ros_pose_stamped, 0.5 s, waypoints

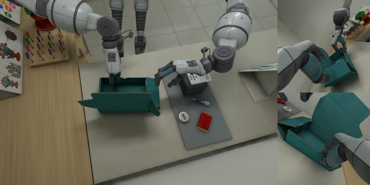R 636 -28 882, 12 -5 -99, 99 11 12, 0, tips 21 49 153, 29 67 154, 5 66 155. L 690 204 976, 30 -53 -79, -10 81 -58, 62, tips 21 -16 153, 30 -99 154, 6 -99 154. Base. Camera 1036 75 1633, -40 2 -92, -4 100 4
right_pose: {position: {x: 0.6357, y: -0.0280, z: 0.8818}, orientation: {x: 0.665, y: 0.744, z: 0.025, w: 0.062}}
right_gripper: {position: 0.0000}
right_thumb: {thumb_x: 0.0213, thumb_y: 0.0493, thumb_z: 0.1529}
right_index: {index_x: 0.0295, index_y: 0.0671, index_z: 0.1541}
right_middle: {middle_x: 0.0047, middle_y: 0.0662, middle_z: 0.1546}
left_pose: {position: {x: 0.6900, y: 0.2043, z: 0.9760}, orientation: {x: -0.092, y: 0.942, z: -0.296, w: 0.128}}
left_gripper: {position: 0.0623}
left_thumb: {thumb_x: 0.0212, thumb_y: -0.0164, thumb_z: 0.1533}
left_index: {index_x: 0.0299, index_y: -0.0990, index_z: 0.1543}
left_middle: {middle_x: 0.0057, middle_y: -0.0992, middle_z: 0.1544}
base: {forward: 0.0000, left: 0.0000, turn_left: 0.000}

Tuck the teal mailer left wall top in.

right_pose: {position: {x: 0.6359, y: -0.0281, z: 0.8769}, orientation: {x: 0.665, y: 0.743, z: 0.025, w: 0.061}}
right_thumb: {thumb_x: 0.0243, thumb_y: 0.0773, thumb_z: 0.1399}
right_index: {index_x: 0.0295, index_y: 0.0501, index_z: 0.1461}
right_middle: {middle_x: 0.0067, middle_y: 0.0552, middle_z: 0.1486}
left_pose: {position: {x: 0.6950, y: 0.1985, z: 0.9397}, orientation: {x: -0.072, y: 0.946, z: -0.293, w: 0.118}}
left_gripper: {position: 0.0581}
left_thumb: {thumb_x: 0.0212, thumb_y: -0.0194, thumb_z: 0.1532}
left_index: {index_x: 0.0299, index_y: -0.0970, index_z: 0.1543}
left_middle: {middle_x: 0.0057, middle_y: -0.0982, middle_z: 0.1544}
base: {forward: 0.0000, left: 0.0001, turn_left: 0.000}
